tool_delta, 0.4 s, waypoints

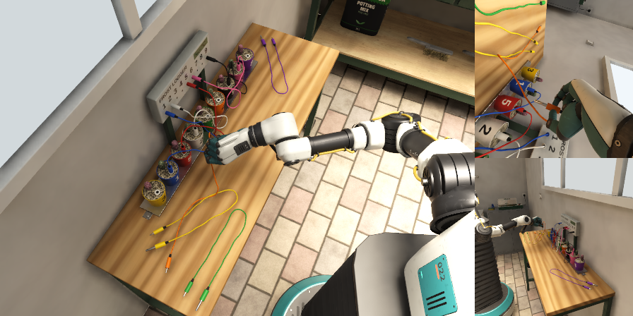R -89 882 557, -77 40 49, -53 0 -85, 2, tips 18 34 106, 19 56 108, 6 46 62, -11 43 55, -22 42 51. Base. Camera 1064, -1 86 51, 100 1 0

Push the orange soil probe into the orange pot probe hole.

R500499499500500500498t502512494i502488493m500500500r500500500l501500500 B470441407
